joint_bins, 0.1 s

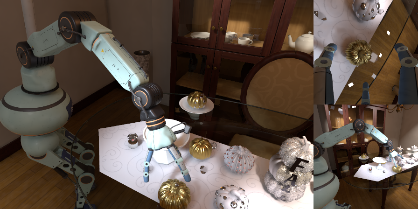R joints 51 54 64 -7 28 86, 426 -622 137, 17 -46 -87, -66 -71 25, 142, tips 0 -82 147, 72 41 147, -71 41 147. Torso joints 273. Camera 265 -1054 679, 22 82 -54, 97 -26 0

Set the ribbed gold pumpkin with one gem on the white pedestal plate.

128 134 120 130 132 126 255 128 128 128 128 128 128 128 128 128 128
